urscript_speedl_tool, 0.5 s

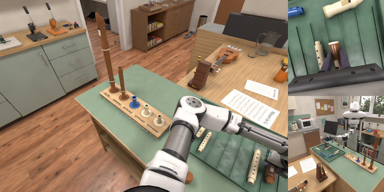R 530 613 223, 22 94 26, 78 0 -63, 25. Base. Camera 645, 0 69 73, 100 0 0

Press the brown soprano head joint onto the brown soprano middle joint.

speedl(in_tool([0.036, -0.090, -0.146, -0.03, 0.08, -0.29]), a=5)
rq_move(254)
set_base([0.000, 0.000, 0.000])
